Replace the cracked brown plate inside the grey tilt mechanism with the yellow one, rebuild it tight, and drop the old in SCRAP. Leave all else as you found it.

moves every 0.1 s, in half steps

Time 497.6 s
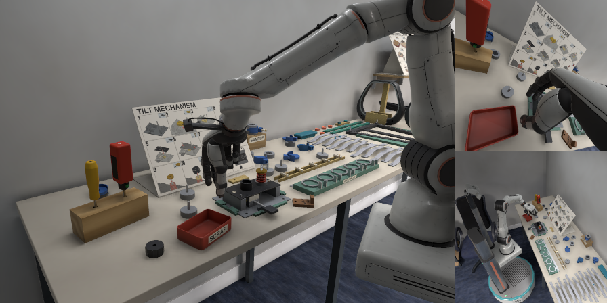C518 R491591452501600502469499595054t521529677i534604678m509604678r486557594l470555585e597482430

R430518420497492503500
R430518420497492503500
R429518418497492503500
R432520421498492501500
R433520423498492501500
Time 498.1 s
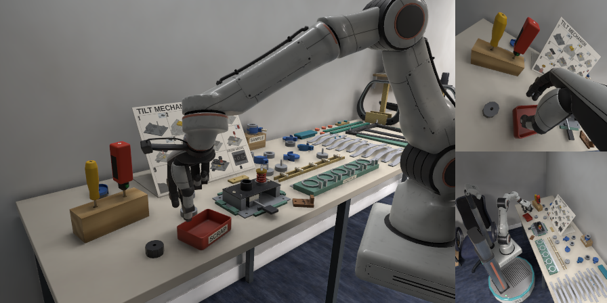C518 R471596430501600502463499593054t521529677i534604678m509604678r486557594l470555585e579490422

R439526431497494503500
R450532440497494503500
R465536459497494503500
R478534476
R491524489498498504500
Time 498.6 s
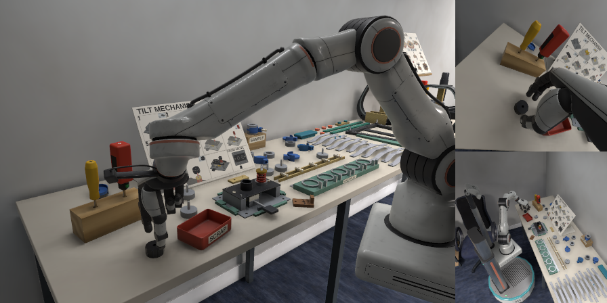C518 R459605416501600501458500591054t521529677i534604678m509604678r486557594l470555585e567500415

R497514497
R501504502
hold
hold
R503498500
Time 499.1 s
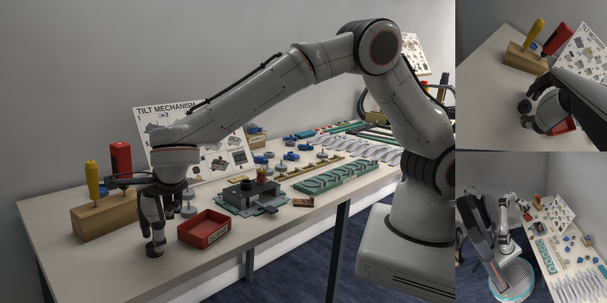C518 R458608415500600500458500591054t521529677i534604678m509604678r486557594l470555585e567501415

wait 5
R504496502
hold
hold
hold
R501500502
R500502503
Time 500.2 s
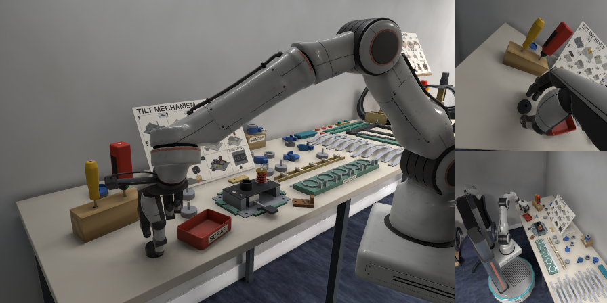C518 R458608415500600500458500591054t521529677i534604678m509604678r486557594l470555585e567501415

R500508503
R500514503500498500500
R501518504
R503516503500500500500
R501510502
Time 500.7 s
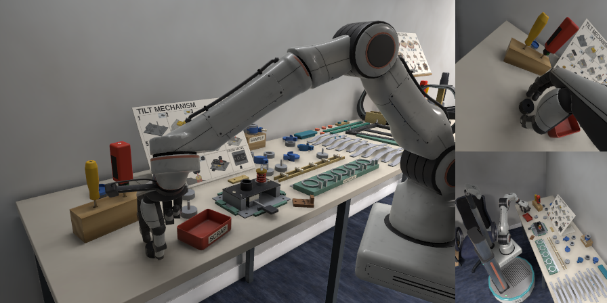C518 R458612416500600500457500590054t521529677i534604678m509604678r486557594l470555585e565502415

R503506500
hold
R503498500
hold
Rt500506500i500494500m500494500
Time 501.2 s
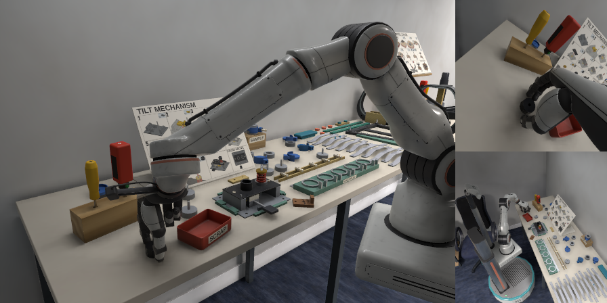C518 R458613416500600500457500590054t521529677i534604678m509604678r486557594l470555585e565503415

hold
Ri500494500m500494500
Rt500504500i500494500m500494500
Rt500504500i500494500m500494500
Ri500493500m500494500
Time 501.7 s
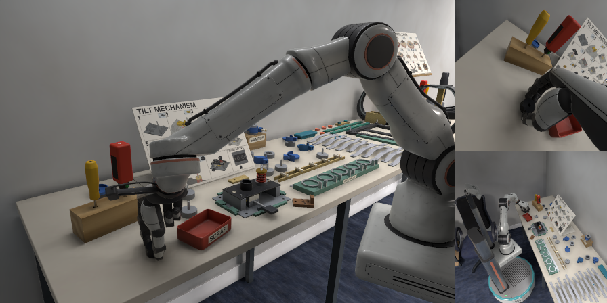C518 R458613416500600500457500590037t521536677i534595679m509594678r486557594l470555585e565503414

Rt500501500i500498500m500499500
Rt501507499i499497499m500498499r500500499l500500499
Rt501513497i499495498m499495498r500500496l501500496
Rt502516496i499492497m499493497
Rr500500496l501501496
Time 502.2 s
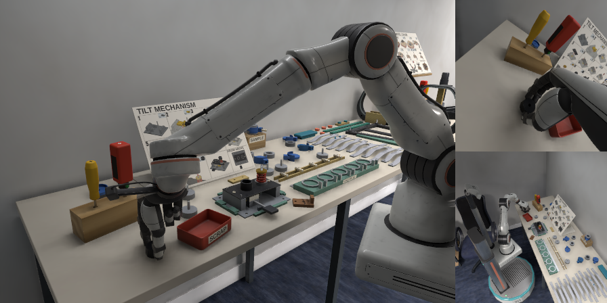C518 R458613416500600500457500590035t521538676i534593678m509593678r486557590l470555581e565503414

R501496502t501515496i499490498m500492497r500500496l501501496
R501492502i499491498r499500496
R503490500r499501496l500501497
R503488500t501516497r500501496l500501497
R503490500
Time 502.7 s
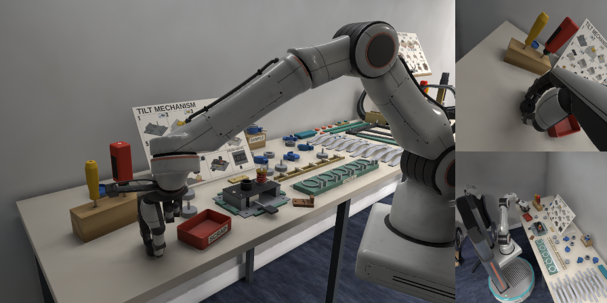C518 R458611416500600500457500590035t521537676i534593678m509593678r486558584l470557576e565502415

R501490502r500501496l500501497
hold
R503494500
Rt502516496r499502498l500501499
hold
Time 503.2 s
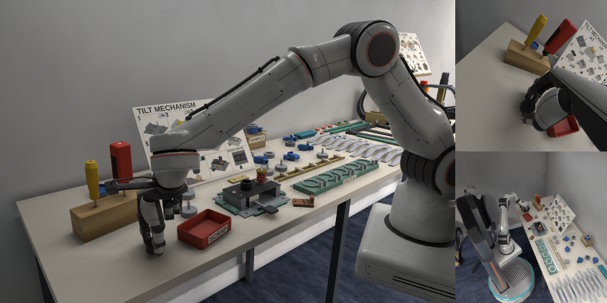C518 R458610416500600500457500590034t521537677i534593678m509593678r486560580l469559573e566502415

hold
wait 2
R501486502
R503474503500502500500
R510460510500504500500
R522456521500504500500
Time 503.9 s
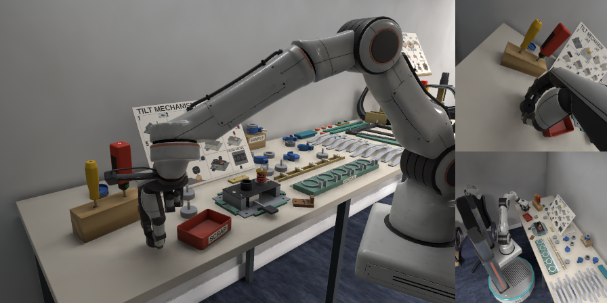C518 R459605417500600500459500591034t521537677i534593678m509593678r486560580l469559572e567500415

R536452538500506500500
R548454554499506498500
R558462566499506498500
R567470577500508500500
R572474580500508500500
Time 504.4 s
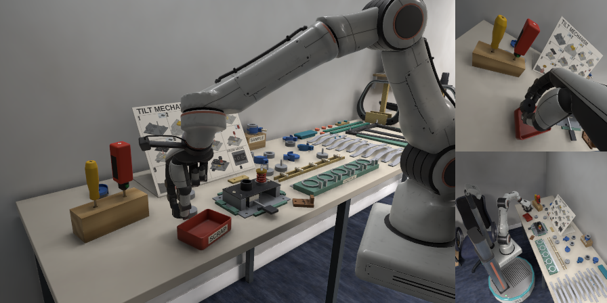C518 R474595434499600499465501594034t521537677i534593678m509593678r486560580l469559572e581489423

R572472580502508499500
R574472582502508499500
R572474580500506497500
R574474582500506497500
R574472582502508499500
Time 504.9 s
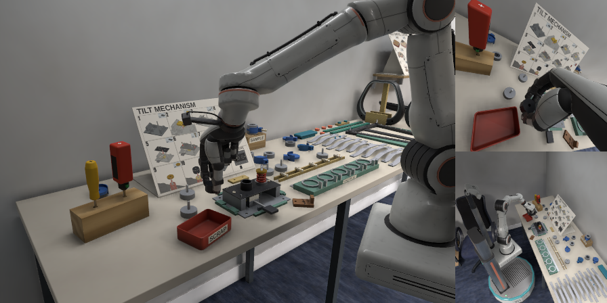C518 R493588456500600499470501595034t521537677i534593678m509593678r486560580l469559572e599481431

R574472582502508499500
R571474582502508499500
R571474582502508499500
R571474582502508499500
R570474580502508499500
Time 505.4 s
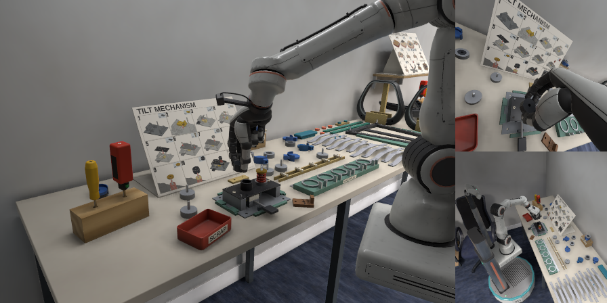C518 R512582477500600498477502597034t521537677i534593678m509593678r486560580l469559572e618477433

R570476580502508499500
R563484572503508497500
R554494561503506497500
R539504546502506499500
R529512533
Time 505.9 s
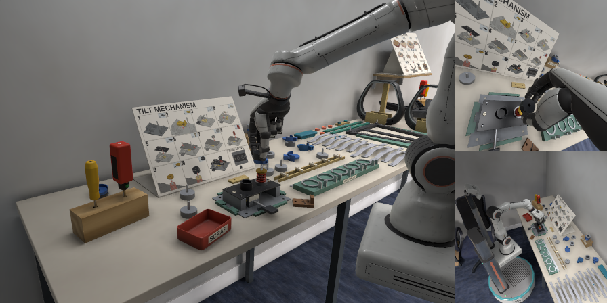C518 R527580494500600498483502599034t521537677i534593678m509593678r486560580l469559572e628477432

R515516519
R507514505502502499500
hold
R500500500
hold
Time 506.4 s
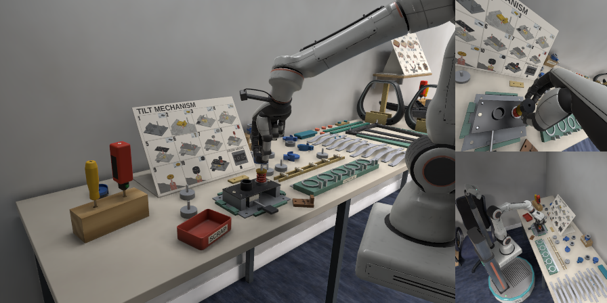C518 R528582495500600499484501599034t521537677i534593678m509593678r486560580l469559572e627477432

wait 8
R500502500
hold
hold
hold
R502502499
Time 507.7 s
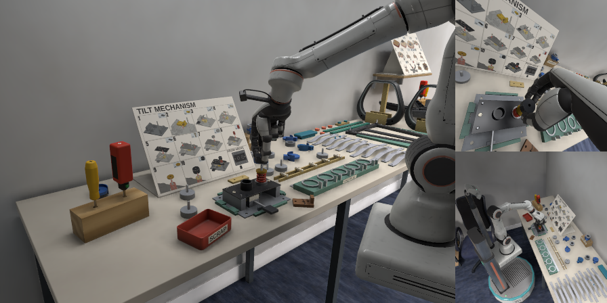C518 R528583495501600499484501599034t521537677i534593678m509593678r486560580l469559572e627477432

R502506499
R500508497
R502508499
R503508500
R504508502
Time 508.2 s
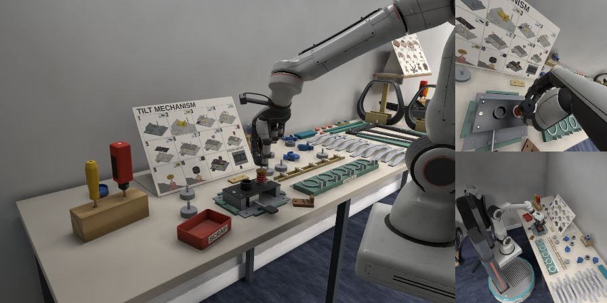C518 R528585495501600499484501599034t521537677i534593678m509593678r486560580l469559572e626477432

R503506503
R503506503
R501506502
R502506499
hold
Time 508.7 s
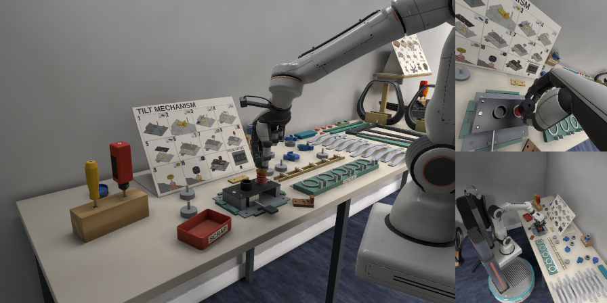C518 R528587495500600499484501599034t521537677i534593678m509593678r486560580l469559572e625477432

R501500502
hold
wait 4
R500502500
R500504500
R500506500
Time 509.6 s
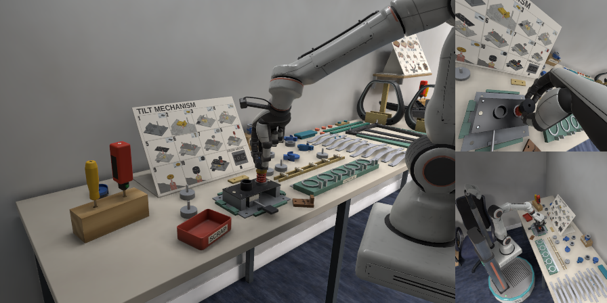C518 R528588495501600499484501599034t521537677i534593678m509593678r486560580l469559572e625477433

R501508502
R501508502
R501506502
Ri498492498m500494498r500501499
hold
R500504500
hold
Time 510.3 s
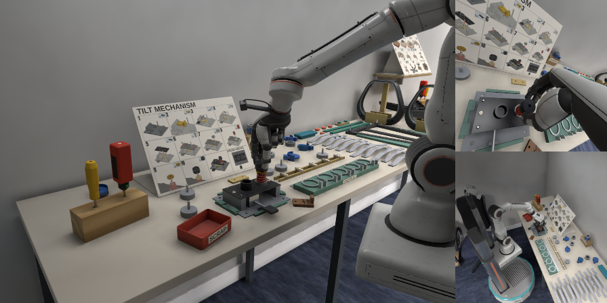C518 R528589495500600499484501599036t521536677i534592678m509593678r486561579l469559572e624477433

hold
Rt501509498i499496499m500497499
R501502502t501500500i500499500m500499500
Rt500499500i500501500m500501500
Rt500499500i500502500m500502500
Rt500499500i500503500m500503500
Rt500498500i500503500m500503500
R500498500t500492500i500509500m500509500r500500504l501498503
Rr500498505l501496505
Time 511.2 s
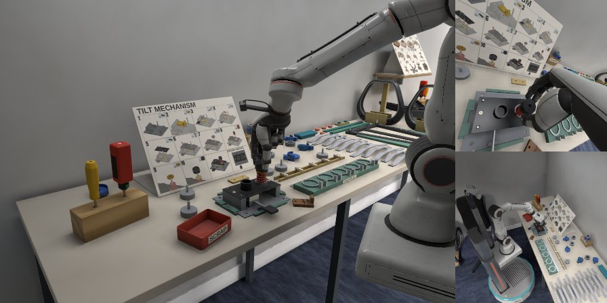C518 R528589495501600499484501599045t521532677i534598678m509598678r486560580l469559573e624477433

Rt501497500i500506500m500506500r500497510l501497507
R501498502l500499504
R499496508503502500500i500501500r500500505l501500503
R494494515504502499500r500500503l501500502
R475496520r500500503l501500502
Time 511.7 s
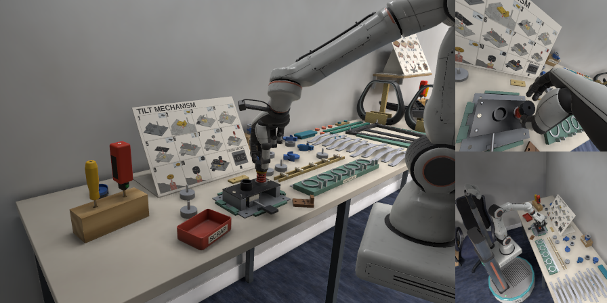C518 R527589497501600500484500599054t521528677i534604678m509604678r486558590l470556580e623477433

R457498527r500500503l500500503
R460500543r500500502
R482500558501500502500t500507499l500500503
R518500557t498509499
R544500545t495509499l501500501
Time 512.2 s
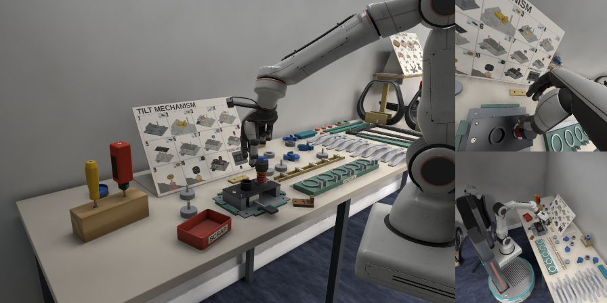C518 R521588508501600500485500599054t528529677i534604678m509604678r486558593l469556585e614478437

R561500515t492504499
R564500487t492498500
R547500457t493493501
R522502441t496490501
R486502442t500489501
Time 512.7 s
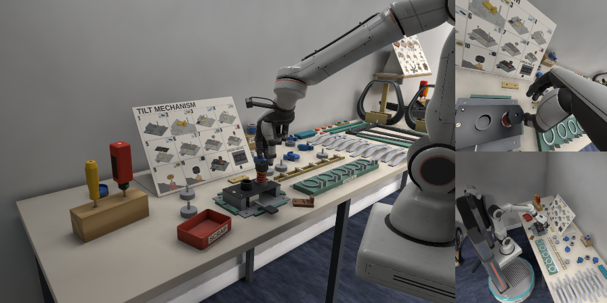C518 R533588504500600501485499599048t516535676i534604678m509604678r486558593l470556585e625477432

R461502454t503491501
R443502484t506494501
R443502512t507499501
R460500540t507503501
R485500558t505507500
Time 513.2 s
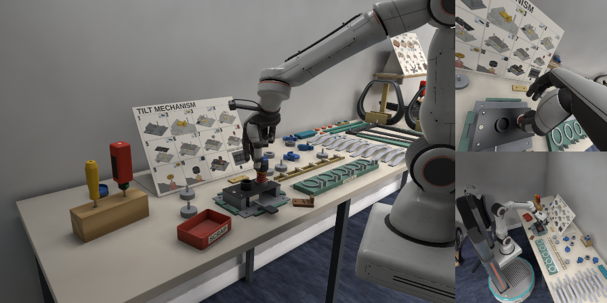C518 R521589501501600501485499599063t522520677i534604678m509604678r486558593l470556585e616478436

R516500559t502509500
R544500545t497510499
R562500517t492507499
R566502486t490501500
R547502457t491495501
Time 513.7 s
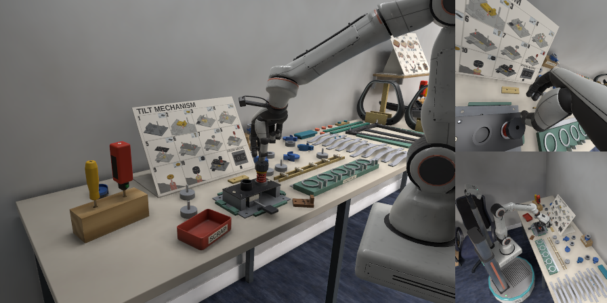C518 R530589510500600500485500599044t524539675i534604678m509604678r486558593l470556585e621477435

R519502441t494490501
R486502442t498488501
R460502453t502488501
R442500482t506493501
R443502512t508498501
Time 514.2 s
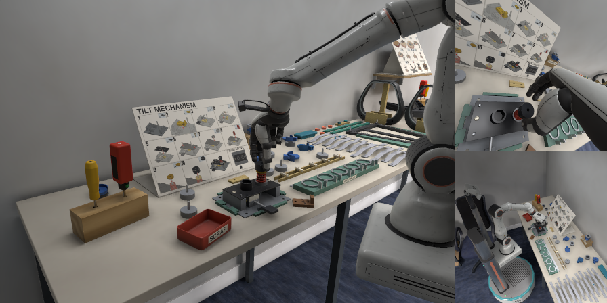C518 R526589498500600502485499599060t515522677i534604678m509604678r486558593l470556585e621477434

R460502540t507503500
R484500557t505506500
R515498557t502509499
R544498545t498510499
R562500517t492509499
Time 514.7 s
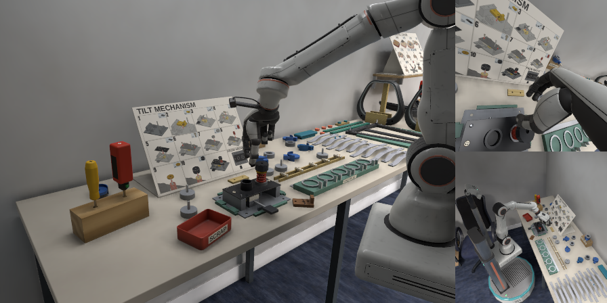C518 R523589510501600500485500599052t533530676i534604678m509604678r486558593l470556585e615478437

R567500487t489502500
R547500457t489495501
R519502441t492490502
R486502442t497487502
R465502454t502488502
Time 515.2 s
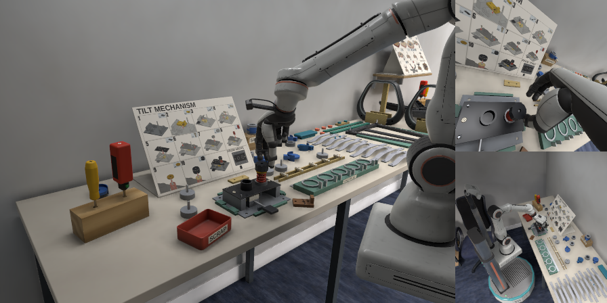C518 R532589501500600501485499599051t513532676i534604678m509604678r486558593l470556585e625477432

R469502474t506493501
Rt507497500
Rt505500500
Rt502503500
R503498497t501504500
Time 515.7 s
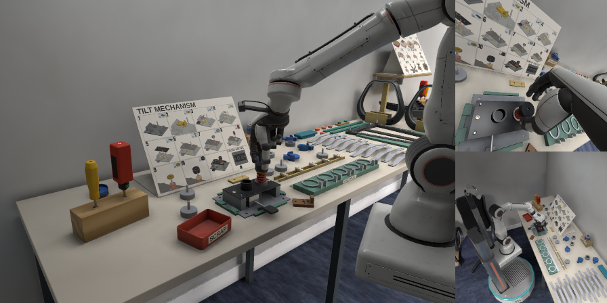C518 R528589497501600501485499599058t521525677i534604678m509604678r486558593l470556585e623477433

R504500489
R503502482t500503499
R503502485
Rt500501500
hold
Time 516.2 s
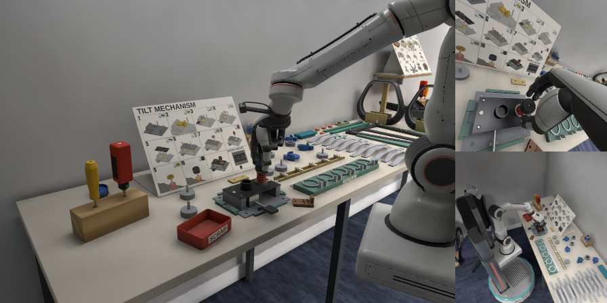C518 R528590495500600501485499599054t521529676i534604678m509604678r486558593l470556585e624477433

R501500502
hold
hold
hold
R499498511
R495496522
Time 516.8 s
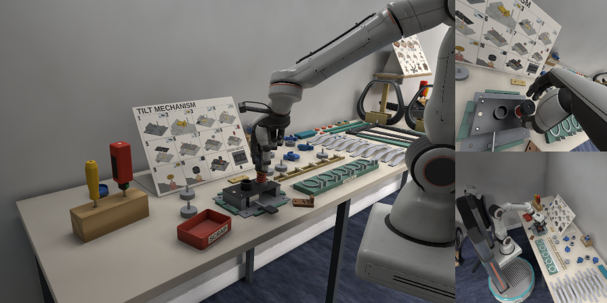C518 R528590496501600501484499599054t521529677i534604678m509604678r486558593l470556585e623477433

R474498526
R456498528
R460500543
R482500558t501508499
R515500557t499510499
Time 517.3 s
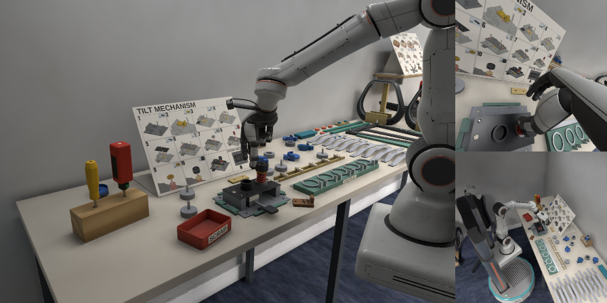C518 R520590507501600500485500599057t527526677i534604678m509604678r486558593l470556585e614478437

R542500546t496509499
R561500518501498502500t492504499
R562500488t492499499
R547500460t493495500
R523500443t496492501
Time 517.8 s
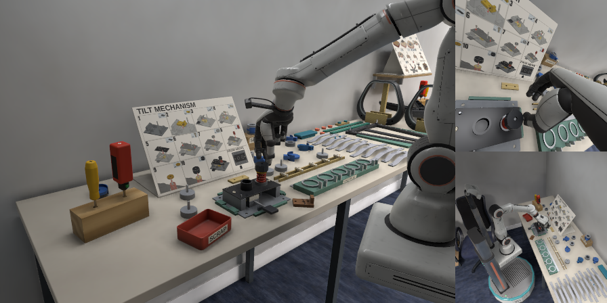C518 R533590506500600500484499599046t517537675i534604678m509604678r486558593l470556585e623477433

R491500441t500490502
R469500448499500498500t502491502
R473500460t506493501
R492502471t507498500
R500502484t504500500
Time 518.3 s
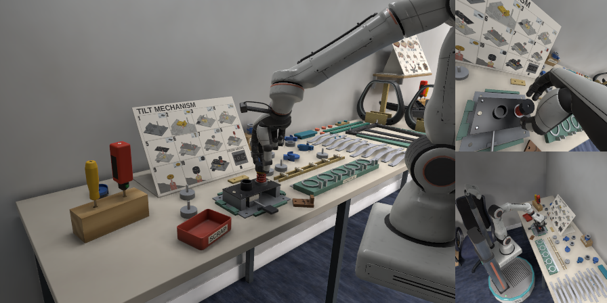C518 R529590495500600501484499599057t521526677i534604678m509604678r486558593l470556585e624477433

R499504496t502502500
Rt500503500
hold
hold
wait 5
R500500500502500499500
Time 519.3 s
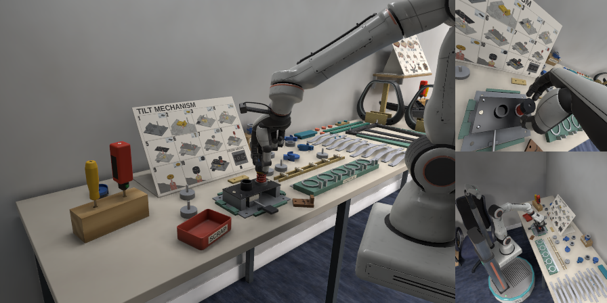C518 R528590495500600500484500599054t521528677i534604678m509604678r486558593l470556585e624477433

hold
R500500497t500503500i500497500m500498500
Rt500505500i500495500m500495500
Rt500505500i500495500
Rt500504500i500495500m500495500
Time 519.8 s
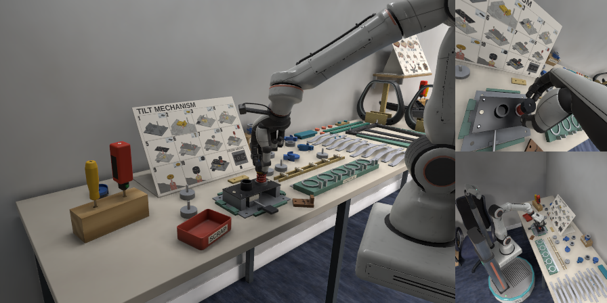C518 R528590494501600501484499599046t521532677i534600678m509600678r486558593l470556585e623477433

Rt500504500i500495500m500495500
Rt500504500i500495500m500495500
Rt500504500i500499500m500501500
Rt500505500m500501500
Rt500505500
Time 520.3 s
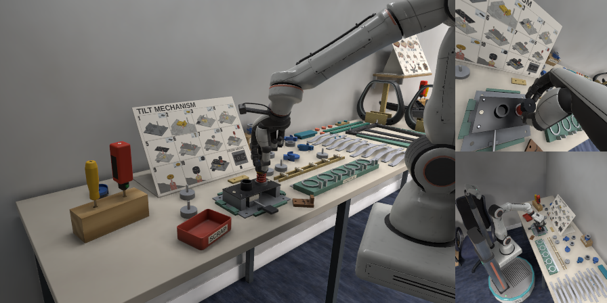C518 R528590494501600501484499599037t521539677i534596678m509598678r486558593l470556585e623477433

Rt500502499i499497499m500498499
Rt500506498i499494499m500495499r500500497l500500498
R501500502t501510497i499492498m500493498r500500496l501500496
R501500502500502500500t501512497r500500496
R500498500500516500500i499493498r500500496l501501496
R502498499500532500500t501513497m499494498r500500496l501501496
R500500500500552500500t501513497i499492499r500501496
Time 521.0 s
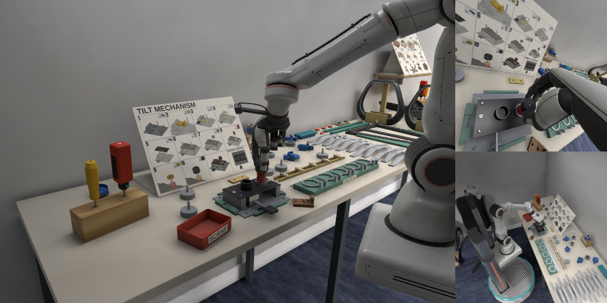C518 R528590494501600501496499600035t521539676i534594678m509596678r486557587l470557579e620477434

R501500502499566498500t501515496i499492498m499493497r500501496l500501497
R501500502499574498500t501516496i499491498m500492498r499501496l500501497
R500500500499576498500r499501496l500501497
R500500500499576498500t501517496r499501497l500501497
R501500502499576498500
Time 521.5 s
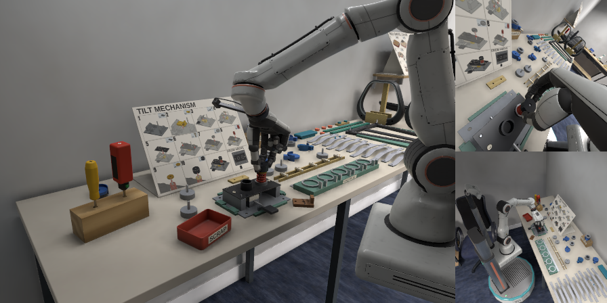C518 R528590495501600500560499580034t521539676i534594678m509595678r486559581l469558574e600481439

R501500502499576498500r500502498l500501498
R501500502499574498500
R503500500497574500500
R503500500497576500500
R502500499497576500500
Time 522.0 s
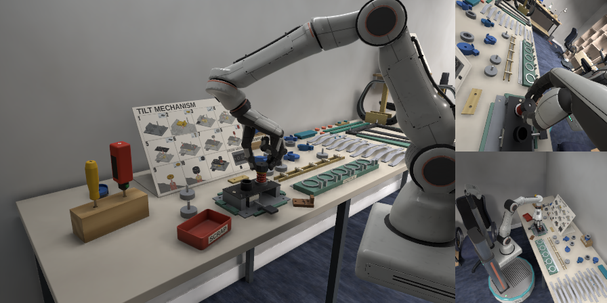C518 R528590495501600500598499520034t521540676i534594678m509596678r486560580l469559572e584488448

R502500499497572500500
R502500499498558501500
R502500499498540501500
R502500499498522501500t504516496i498491498m499491497r499501499
hold
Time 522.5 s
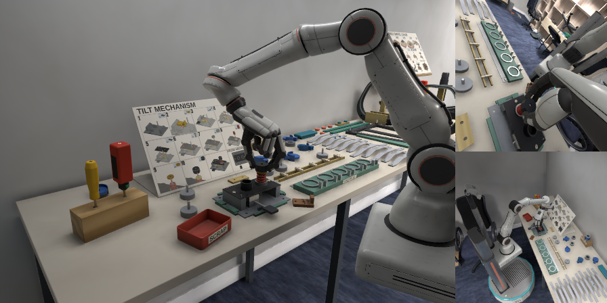C518 R528590495501600499596499473034t519540676i535594678m509596678r486560580l469559572e580493455

hold
hold
hold
R502500496500508500500
R502500496500518500500t505516496
R502500499498532501500
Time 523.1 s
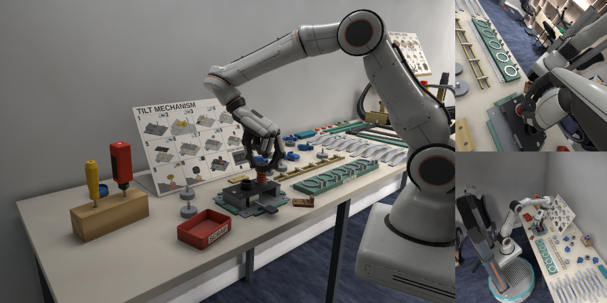C518 R528590495501600499593499464034t520540676i535594678m508596678r485561579l469559572e580493456

R502498499498544501500
R502498499498548501500
R502500496501546502500
R502500496501536502500t507516497
R500498497498526501500
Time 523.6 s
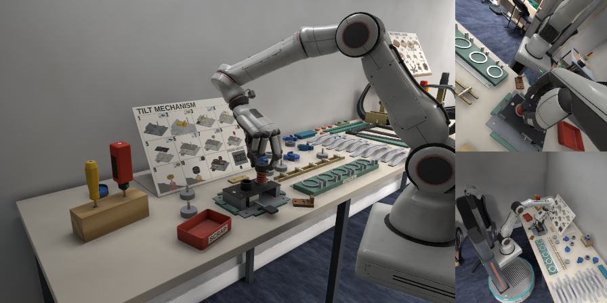C518 R528590495501600499573499432033t518540676i535593678m508595678r485561579l469559572e581494461

R500498497498514501500
R502500496500506503500
Rt509516496
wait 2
R500498497t505508499i498495499m500496499
Rt499500500i500499500m500500501
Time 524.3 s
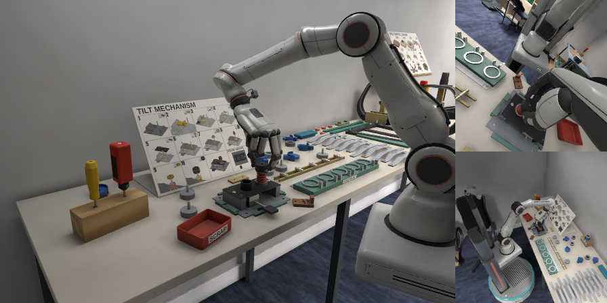C518 R528590495500600499570499429033t519540676i536594678m508595678r485561579l469559572e581494461

Rt500499500i500501500m500501500
R500498497t500499500i500501500m500502500
R502498499t500498499i500501499m500503499
Rt500498500i500502500m500503500
Rt501491500i499508500m500508500r500498505l501498505
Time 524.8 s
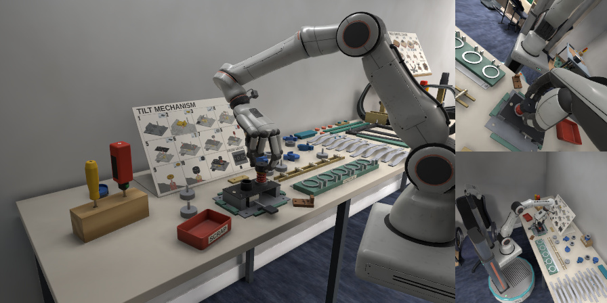C518 R527590495500600499570499429040t518537676i536597678m508598678r485561579l469559572e581494461

Rt502492500i498508500l500498505
R503498500m500504500r501496506l501498508
R503496500500496500500t502498500i499501500r500499507l501499506
R503498500500482500500m501499500l501500504
R502500499500466500500r500500506l500500502
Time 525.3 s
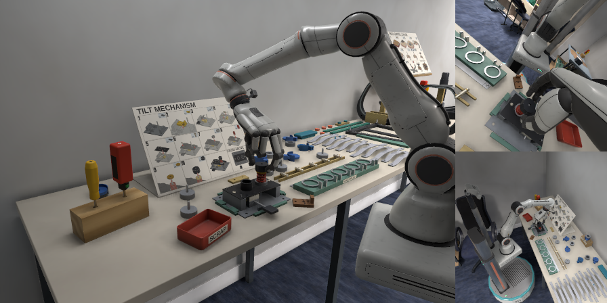C518 R528590495500600499574499433055t521529676i534604678m509604678r486558589l469557581e581494461

R500500497500444500500r500500503l500500502
R502498499500426500500r500500503
R502498499500418500500
R502498499502416499500l501499501
R503500497503416500500l501499501
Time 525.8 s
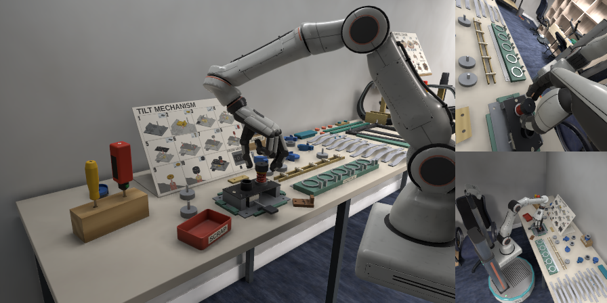C518 R528590495500600498600499493054t521529677i534604678m509604678r486557593l469556584e581491453

R502498499503416500500l501499501
R502498499502416499500
R502498499502416499500
R502498499501416502500
R502496499501416502500
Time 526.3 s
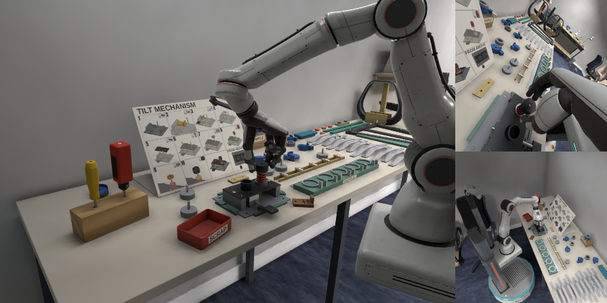C518 R528590495502600499574499567054t521529677i534604678m509604678r486557594l470555584e594483442

R503498497501418502500
R503498497501418502500
R504498499501416502500
R503496500501420502500
R503496500500436503500
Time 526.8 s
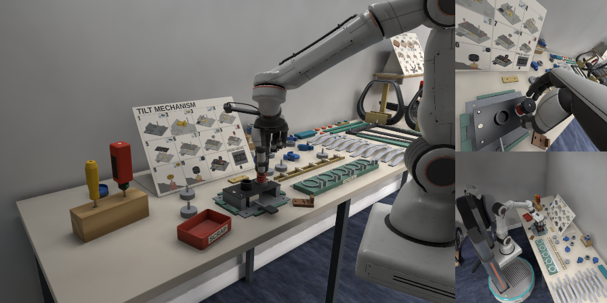C518 R528591495503600501506499600054t521529677i534604678m509604678r486557594l470555584e616478435

R502498499501454504500t500503500i500496500m500497500
R502498499501478504500t500505500i500494500m500495500
Rt500505500i500494500m500495500
Rt500504500i500494500m500495500
R501500502500500500500t500504500i500494500m500495500
